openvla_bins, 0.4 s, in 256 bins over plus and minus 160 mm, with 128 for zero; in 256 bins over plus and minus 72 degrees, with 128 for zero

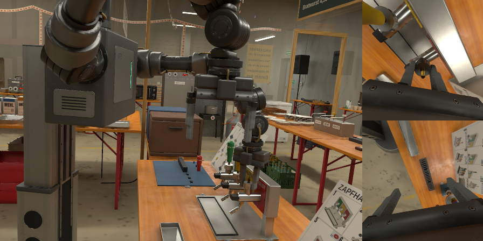R 78 29 633, -7 99 15, 99 5 9, 110. L 227 216 1041, -7 99 14, 77 14 -62, 33. Base. Camera 1287, 7 -99 -15

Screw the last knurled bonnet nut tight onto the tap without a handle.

128 128 128 128 128 128 255 128 128 128 122 217 141 59 128 128 128
